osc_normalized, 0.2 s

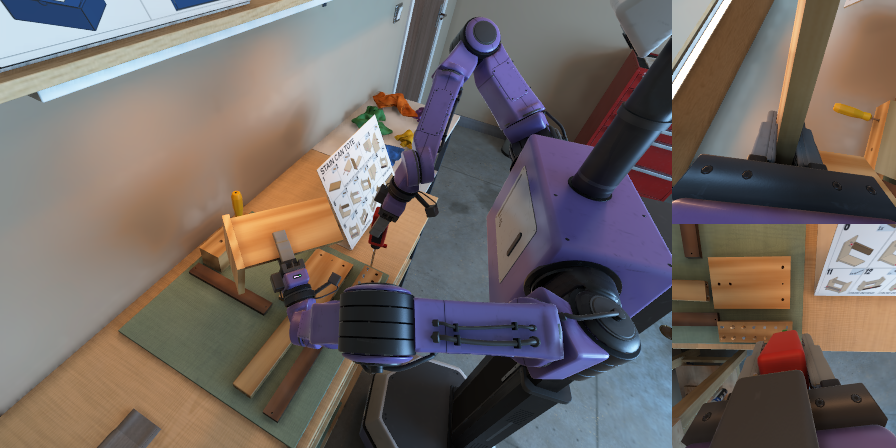R 386 -102 233, 26 -1 -97, -3 -100 0, 46. L 591 72 275, 61 -70 37, 24 -28 -93, 20. Base. Camera 364 580 874, 14 -70 -70, -96 -28 9

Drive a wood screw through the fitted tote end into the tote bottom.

[0.000, 0.000, 0.000, 0.000, 0.000, 0.000, 0.23, -0.060, -0.046, -0.015, 0.154, -0.157, 0.037, 0.97, 0.000, 0.000, 0.000]
